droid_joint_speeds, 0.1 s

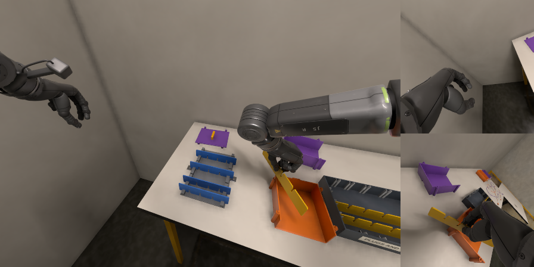R joints 128 20 -126 99 -85 100 -32, 495 -200 114, 2 -9 -100, 14 -99 9, 0, tips 14 40 124, 23 51 126, 6 53 125, -9 40 61, -20 38 54. L joints 92 72 -47 110 -111 97 -137, 477 401 273, 10 2 -99, -96 -26 -10, 23, tips 15 -28 124, 24 -65 125, 6 -65 125, -10 -40 66, -22 -39 60. Torso joints 216. Base. Camera 143 12 497, 80 10 -60, 11 -99 -1

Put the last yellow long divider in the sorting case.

[0.36, 1.02, -0.33, 0.85, -0.98, -0.50, -0.96, 1.00, 0.000, 0.000, 0.000, 0.000, 0.000, 0.000, 0.000, 0.000, 0.000, 0.000, 0.000, 0.000, 0.000, 0.000, 0.000, 0.00, 0.01, 0.00, 0.00, 0.00, -0.01, 0.00, 0.76, 0.000, 0.000, 0.000, 0.000, 0.000, 0.000, 0.000, 0.000, 0.000, 0.000, 0.000, 0.000, 0.000, 0.000, 0.000, 0.000, 0.000, 0.000, 0.00]
